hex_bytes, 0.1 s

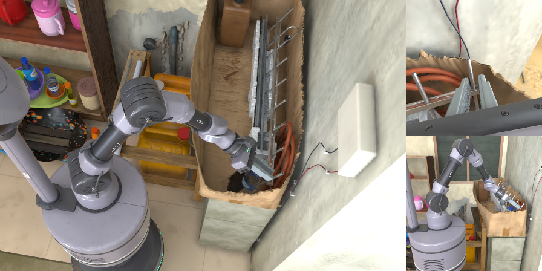R 311 1292 553, 76 57 -31, -28 -15 -95, 17. Camera 1765, 6 88 47, 100 -7 0

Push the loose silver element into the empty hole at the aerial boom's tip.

80182C7FD7B183F5ABD7A
